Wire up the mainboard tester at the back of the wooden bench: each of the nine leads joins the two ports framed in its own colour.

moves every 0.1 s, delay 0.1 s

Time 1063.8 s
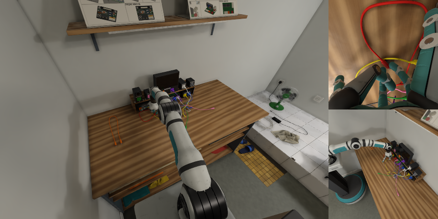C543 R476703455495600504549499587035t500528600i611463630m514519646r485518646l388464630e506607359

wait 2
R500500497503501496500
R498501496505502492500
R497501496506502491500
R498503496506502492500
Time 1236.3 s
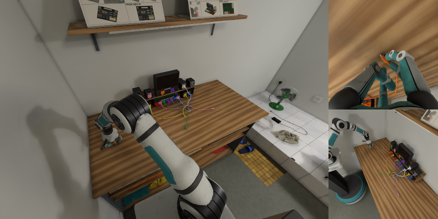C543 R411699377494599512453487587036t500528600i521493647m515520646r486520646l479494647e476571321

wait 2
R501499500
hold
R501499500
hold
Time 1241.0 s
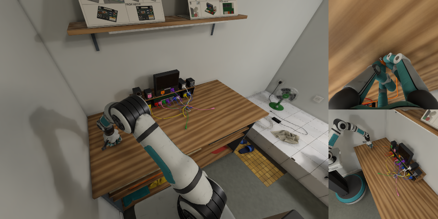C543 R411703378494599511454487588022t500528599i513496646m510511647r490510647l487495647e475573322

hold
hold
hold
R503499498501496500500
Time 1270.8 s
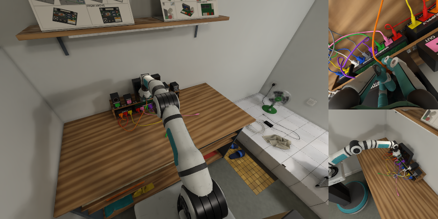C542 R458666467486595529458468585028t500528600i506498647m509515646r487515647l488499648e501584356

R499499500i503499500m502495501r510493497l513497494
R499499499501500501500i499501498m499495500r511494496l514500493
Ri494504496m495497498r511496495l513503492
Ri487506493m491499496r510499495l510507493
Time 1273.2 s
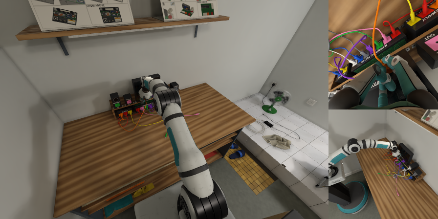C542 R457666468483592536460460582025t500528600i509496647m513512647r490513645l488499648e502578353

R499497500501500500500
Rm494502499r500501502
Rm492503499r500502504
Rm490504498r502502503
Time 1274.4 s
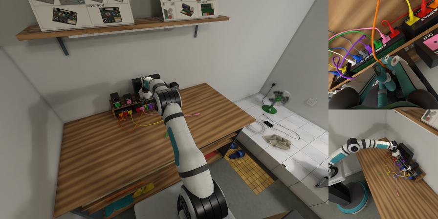C542 R457666468481591538460458582026t500528600i508496646m509513646r487514649l486500649e502577353

R498496504503500501500r506501496
R498498504m502499501r507502496
R499498504502500501500i494509496m501500501r510500495l506504497
R499497503502500501500m500501501r512499495l506503497
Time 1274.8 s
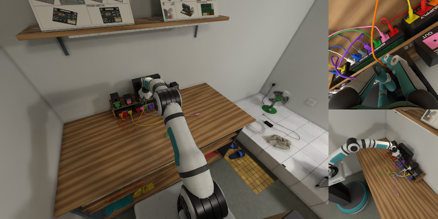C542 R456665468481590540461456581026t500528600i508494646m511513647r488515646l487500648e502577353

Rm498501500r513497496
hold
hold
R498498502
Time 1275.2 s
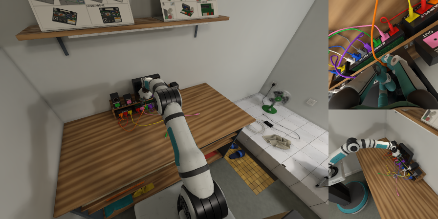C543 R461669464481589541461455580026t500528600i509494647m511513648r489514646l487500648e507580347

hold
hold
R499498500
R500499498
R501499497
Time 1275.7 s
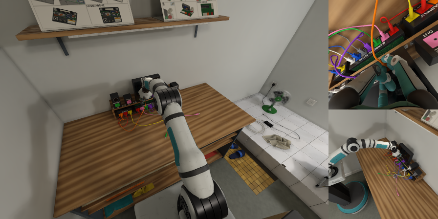C543 R461669464481589541461455580026t500528600i509494647m511513648r490514647l487500648e507580347

R501499496
R501499496
hold
hold
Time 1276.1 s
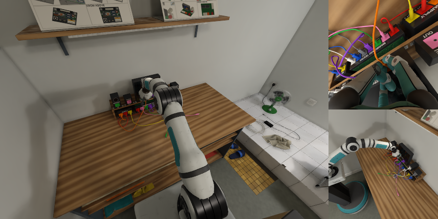C543 R462669463480589541461454580028t500528600i510497647m511515648r490517648l488502648e507578346

Rm497496497r501493498l506501497
Ri507498500m501502499r499498499l491497501
Ri511496501m504506499r498499499l489496501
Ri511496500m507510500r499502499l489496500
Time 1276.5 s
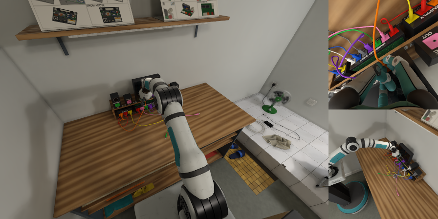C542 R457665467480589541461454580028t500528600i510498647m510514647r489516648l487502648e502574351

Ri511496501m504505501r500505499l493498500
Ri504499500m500500501r501505500l499500500
Ri500500501m498497502r501502501l502501501
Rm497496502r500500501l503501500
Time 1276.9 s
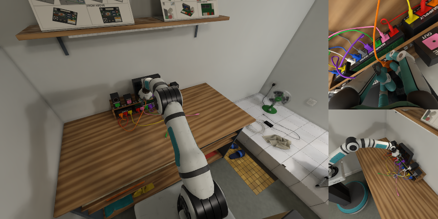C542 R457665467480589541461454580035t500528600i522494647m515520648r489520647l477499648e502574351

Ri499500500m499499500r499499500l502498499
Rm500500499r498499500l501496499
Ri500499499m501501498r498500499l500495499
Rl499496499
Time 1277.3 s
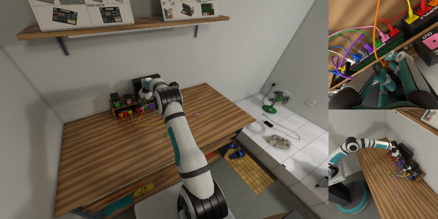C542 R457665467480589541461454580033t500528600i521494648m513518648r488519647l480497647e503574351

Ri501499499m501501499
Rr499500500
R501498499r499500500l499499500
R502494498m500501500
R503489496
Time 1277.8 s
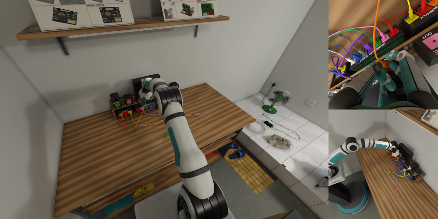C542 R457665467480589541461454580035t500528600i521493646m514519647r486519647l479494647e503574351

R504482493
R505477490
R507473487
R510473485500501500500
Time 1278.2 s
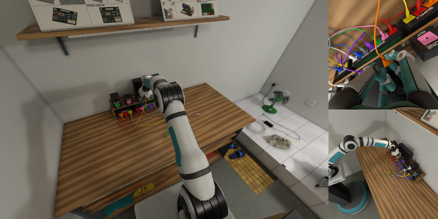C542 R458658465480589541461454580035t500528600i521493646m514520647r486520647l479493647e504569348

R517480486498507501500
R527491489495514502500
R542501493493520501500
R555507496492524501500
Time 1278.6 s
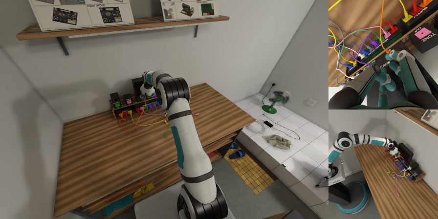C542 R463651460482589541467455583035t500528600i521493646m514520647r486520647l479493647e507560343

R560511497493525501500
R561513498494525500500
R560514499494525499500
R559516499495525499500
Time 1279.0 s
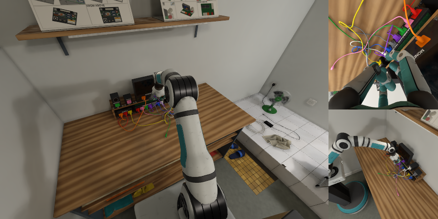C542 R490655458496594535504465594035t500528600i521493646m514520647r486520647l479493647e514559344

R559517499496524499500
R559517499496524499500
R558518500497525499500
R558518501498525499500
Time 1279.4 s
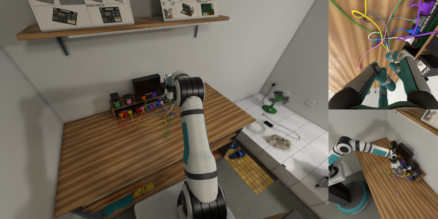C543 R520666453508596527537472588035t500528600i521493646m514520647r486520647l479493647e526565343

R558519500499524498500
R558520500500524498500
R557521500500525498500
R556522501501525497500
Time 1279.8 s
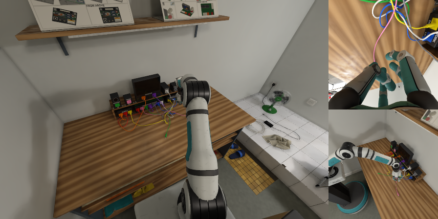C543 R546675453518596520566473570035t500528600i521493646m514520647r486520647l479493647e534572348

R555524502502526496500
R552525501502526496500
R538522500502521497500
R521516500502515497500
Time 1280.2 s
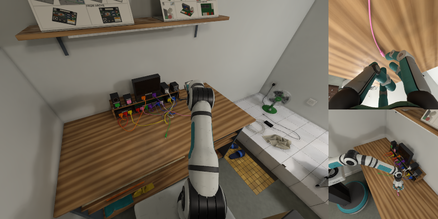C543 R567684454528595513585469543035t500528600i521493646m514520647r486520647l479493647e542584354

R508507500502508498500
R501502499
hold
hold
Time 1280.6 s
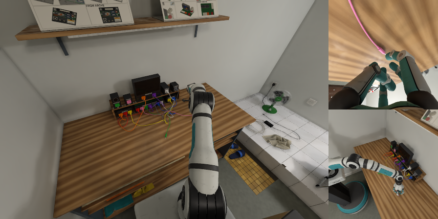C543 R575691454533594510590466526035t500528600i521493646m514520647r486520647l479493647e544589355

hold
hold
R499498499
R498498499
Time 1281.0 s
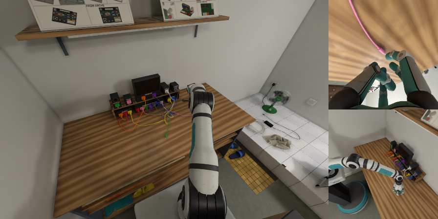C543 R575691454533594510590466526035t500528600i521493646m514520647r486520647l479493647e544589355

hold
hold
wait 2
Ri513496500l487496499
Ri520493504l481494503
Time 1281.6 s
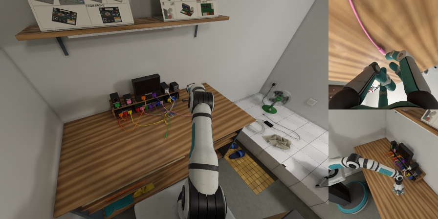C543 R575691454533594510590466526035t500528600i521493646m514520647r486520647l479493647e544589355

Ri526491506l474491506
Ri526491504l474491504
Ri527491501l473491501
Ri527491498l473491498
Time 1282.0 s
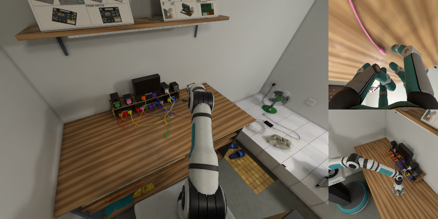C543 R575691454533594510590466526035t500528600i543486651m514520647r486520647l458486651e544589355

Ri527491496l473491496
Ri527492493l473491493
Ri526492490l474492490
Ri525492487l475492488
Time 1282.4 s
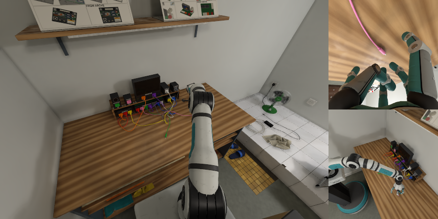C543 R575691454533594510590466526035t500528600i578474649m514520647r486520647l422475648e544589355

Ri523492486l476492485
Ri518494487l481494487
Ri505498497l496499498
Ri505498495l495498496
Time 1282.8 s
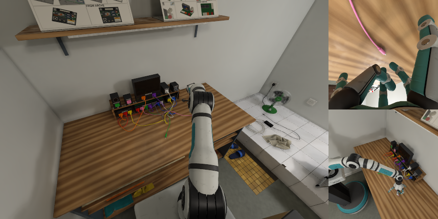C543 R575691454533594510590466526035t500528600i604466636m514520647r486520647l397466636e544589355

Ri503499497
hold
hold
hold
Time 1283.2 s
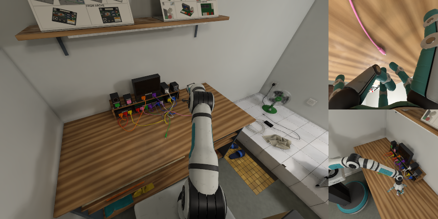C543 R575691454533594510590466526035t500528600i610464630m514520647r486520647l390464631e544589355

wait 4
R497508498
R495517498
R494521497499500499500
R494519498
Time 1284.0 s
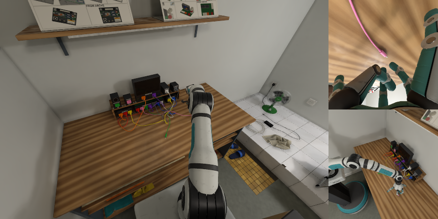C543 R574693454533594510590466526035t500528600i611464630m514520647r486520647l389464630e543591356

R496517498500500500500
R499515498
R501511499
R501508499
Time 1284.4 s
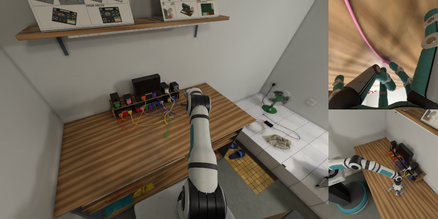C543 R572702453533594509590466526035t500528600i611464630m514520647r486520647l389464630e543596358

R500504499
hold
hold
R500499499
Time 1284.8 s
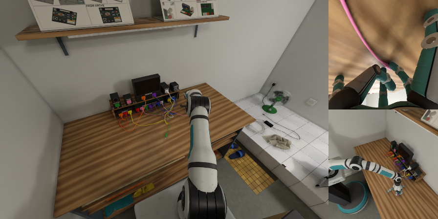C543 R572705453533594509590466526035t500528600i611464630m514520647r486520647l389464630e543597358

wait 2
Rm497496500r503496500
hold
Rm497496500r503496500
Rm497496500r503496500
Rm497496500r503496500
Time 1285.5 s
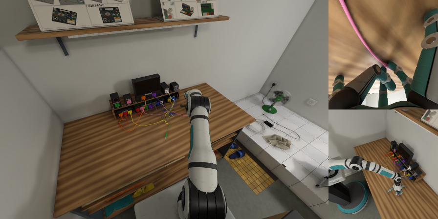C543 R572705453533594509590466526031t500528600i611464630m512517647r488517647l389464630e543597358

Rr503496500
Rm497496500r504497500
Rm496496500r505497500
Rm494496499r506496499
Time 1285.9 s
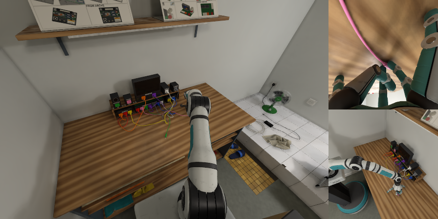C543 R572705454533594509590465526028t500528600i611464630m512515648r489514648l389464630e543597358

Rm492494496r509495496
hold
hold
Rm497500498r502500499
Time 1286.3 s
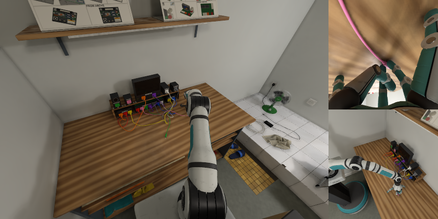C543 R573704454533594509590465526025t500528600i611464630m511512649r490512648l389464630e543597358

Rm495501499r503502499
Rm494502498r504504499
R500500498m491501498r506504499
R500499498m491500497r508503498
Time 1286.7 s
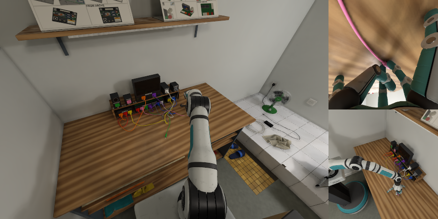C543 R572705454533594509590465526026t500528600i611464630m511513648r489513648l389464630e542597358

R500498499m489498496r510500497
R500497499
R500496499
R500496499
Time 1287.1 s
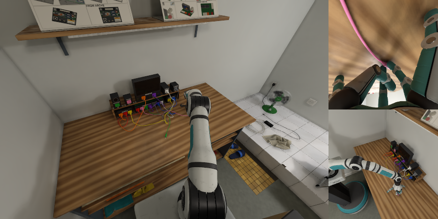C543 R572705453533594509590466526027t500528600i611464630m510515648r489515648l389464630e543597358

R500496499
R500496499
R500496499
R500494499
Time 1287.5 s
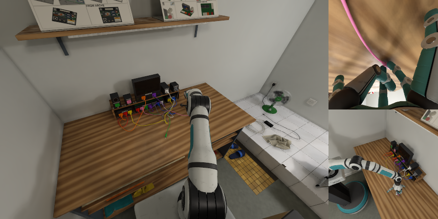C543 R572703453533594509590466526027t500528600i611464630m510515648r489515648l389464630e543596358

R500492499
R500491498
R500491498
R500490499
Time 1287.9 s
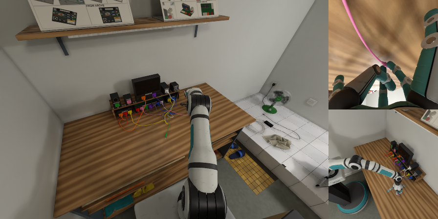C543 R572701453533594509590466526027t500528600i611464630m510515648r489515648l389464630e542594357

R500491499
R500494499
hold
hold
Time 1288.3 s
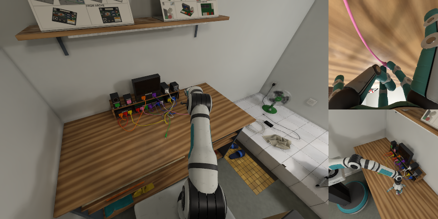C543 R572698453533594509590466526027t500528600i611464630m510515648r489515648l389464630e542593357

hold
Ri492503507m503504500r498503500l508503507
Ri490503508l510503508
Ri490503507m502503499r499502499l510503507
Ri490503507m498498499r502498499l510504507
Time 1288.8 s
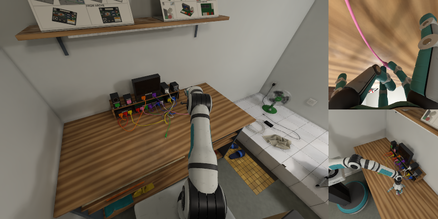C543 R573698453533594509590466526031t500528600i604466635m513517648r488517648l396466635e543593357

Ri490504506m496495499r504495499l510504506
Ri490504506l510504506
Ri489504505m497496499l511503505
Ri489503505l511503505
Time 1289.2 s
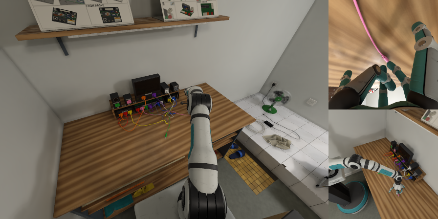C543 R572698453533594509590466526025t500528600i593470642m510513647r491513647l407470642e542593357

Ri489503505r501499500l511503505
Ri489503504l511504504
Ri489504504l511504504
Ri489504503l511504503
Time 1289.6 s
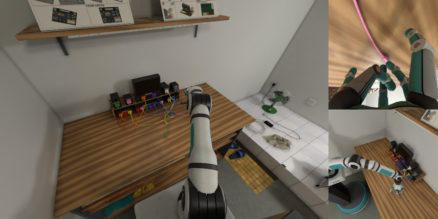C543 R572698453533594509590466526022t500528600i582473647m509512647r491512647l418473647e542593357

Ri509497497m503504500r497504500l491497497
Ri511496496l489496496
hold
Ri511497495m503504500r497504500l489496495
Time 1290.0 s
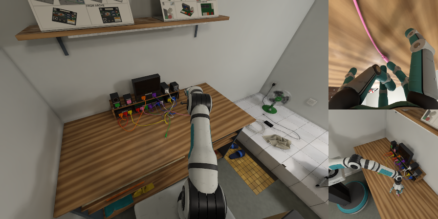C543 R572698453533594509590466526026t500528600i582473647m510514646r490514647l418473647e542593357

Ri511497495m503504500r497504500l489497495
Ri511497495m503504500r497504500l489497495
Ri510496494l489497494
Ri510496494l490497494
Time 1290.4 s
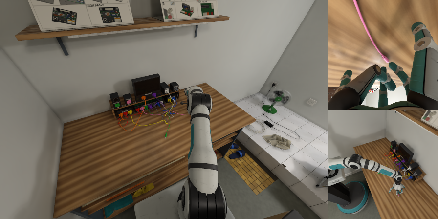C543 R572698453533594509590466526034t500528600i596469641m514519646r487519647l404469641e542593357

Ri510497493l491497494
Ri509497493l492497494
Ri507498494l494498495
Ri506498495l495498495
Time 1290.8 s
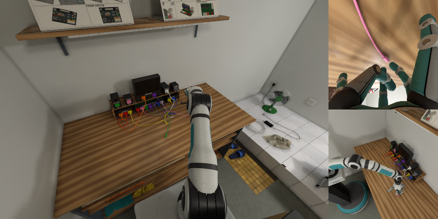C543 R572698453533594509590466526035t500528600i607465634m514520647r486520647l394466634e542593357

Rl495498495
Rl497499497
Ri501500499l498499498
hold
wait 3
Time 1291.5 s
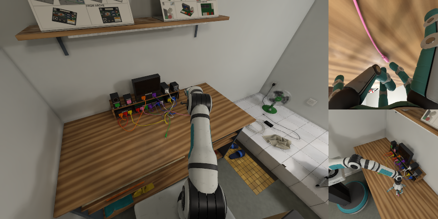C543 R572698453533594509590466526035t500528600i611464630m514520647r486520647l389464630e542593357

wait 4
R500503500500506500500
R500508502501510500500
R500512501501507500500
R500513500
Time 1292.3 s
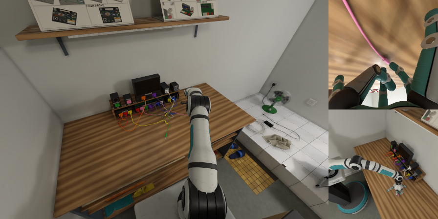C543 R573700454534594507592466518035t500528600i611464629m514520647r486520647l389464630e542596358

R500510499500501500500
R500507499
R500503499
R500502498
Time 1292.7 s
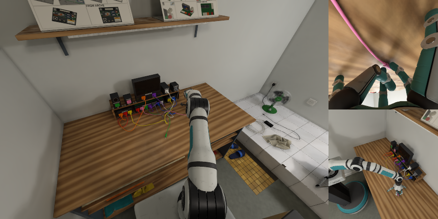C543 R573705454534594506592466517035t500528600i611464630m514520647r486520647l389464630e542600359

hold
R500500499
hold
R500499499
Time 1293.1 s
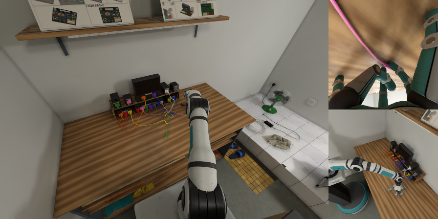C543 R573705454534594506592466517035t500528600i611464629m514520647r486520647l389464630e542601359

Rm497496500r503496500l499500499
Rl498500499
hold
Rm497496500r503496500
Rm497496500r503496500l501500501
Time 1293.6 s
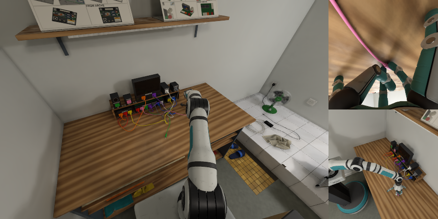C543 R573705454534594506592466517031t500528600i611464629m512517647r487517647l387463628e542601359

Rm497496500
Rm497496500r503496500
Rm496497500r504496500
Rm495496499r505496499
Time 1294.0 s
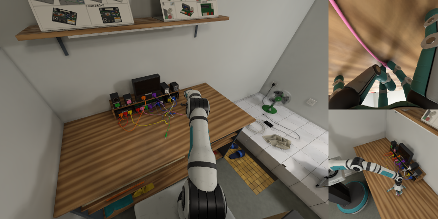C543 R573705454534594506592465517029t500528600i611464629m511515648r488516649l388463629e542601359

Rm493495497r508494496
Rm492493495r509493495
Rm492494495
Rm491495495
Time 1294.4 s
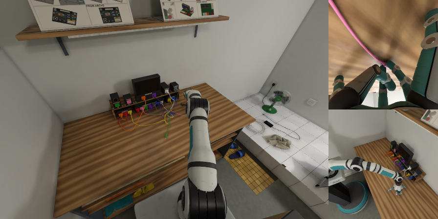C543 R573705454534594506592465517026t500528600i611464629m510512648r488514649l388463629e542601359

Rm490496495
Rm489498495r507496497
hold
hold
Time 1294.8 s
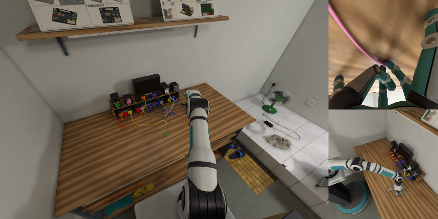C543 R573705455534594506592465517024t500528600i611464629m509510647r488514649l388463629e542601359

Rm490500496
hold
hold
hold
